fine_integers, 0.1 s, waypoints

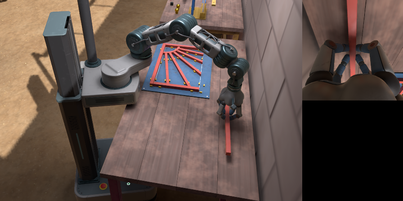R 567 -241 44, 0 0 -100, -47 89 0, 27, tips 0 -23 155, 22 0 156, 0 23 155, -22 0 155. Base. Camera 100 -1155 980, 9 74 -66, 99 -12 0
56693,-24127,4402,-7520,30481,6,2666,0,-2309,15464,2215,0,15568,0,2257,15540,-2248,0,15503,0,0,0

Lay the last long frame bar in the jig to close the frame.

56720,-22217,6692,-7747,30497,-29,1216,0,-309,14364,-1285,-100,13168,0,-1143,13240,1052,-100,13303,5,0,0
